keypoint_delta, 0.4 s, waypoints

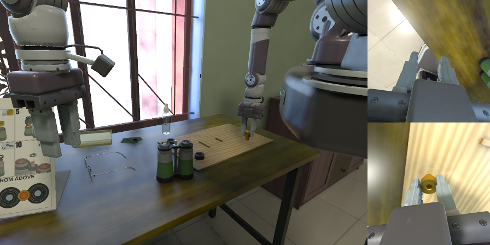R 281 325 823, 0 100 -1, -87 0 50, 26. L -204 157 326, 1 100 0, 23 0 97, 36. Base. Camera 382, 1 33 94, 100 -3 0

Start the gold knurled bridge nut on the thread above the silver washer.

R429461439498500519505500479 L499500499501500500501501500 B500500500
